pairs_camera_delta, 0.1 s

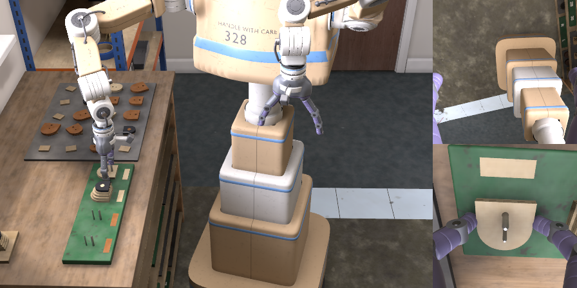R -327 80 1856, -1 79 62, -4 62 -79, 54, tips 0 -36 146, 0 35 146. L 185 -47 1521, 3 79 61, -96 -15 25, 126, tips 0 75 146, 0 -74 147. Base. Camera 2022, -3 -79 -61

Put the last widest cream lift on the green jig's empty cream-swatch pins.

R: position x=+0 y=+1 z=+1 rotation rx=-0.1 ry=+0.0 rz=+0.0 grip=+4 thumb thumb_x=+0 thumb_y=-3 thumb_z=+0 index index_x=+0 index_y=+3 index_z=+0 | L: position x=+0 y=+0 z=+0 rotation rx=+0.1 ry=+0.0 rz=+0.0 | base forward=+0 left=+0 turn_left=+0.0
